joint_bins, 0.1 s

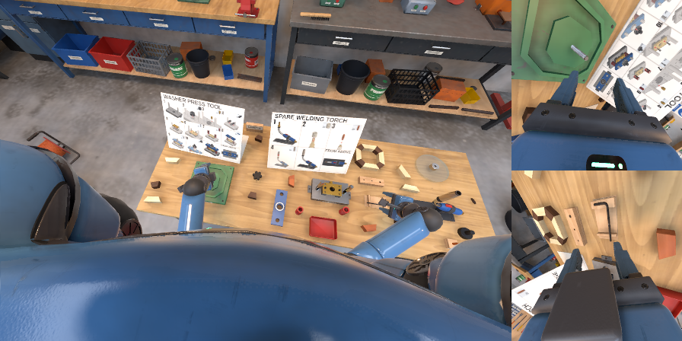R joints 53 2 92 25 -75 35, 421 -509 118, 52 0 -85, -85 0 -52, 60. L joints 11 -24 116 0 -52 -80, 421 282 137, 63 12 -77, 71 31 63, 65. Torso joints 838. Base. Camera 91 10 923, 43 7 -90, 17 -99 0

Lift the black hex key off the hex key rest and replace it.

131 130 117 130 134 122 164 128 128 128 128 128 127 176 128 128 128 128
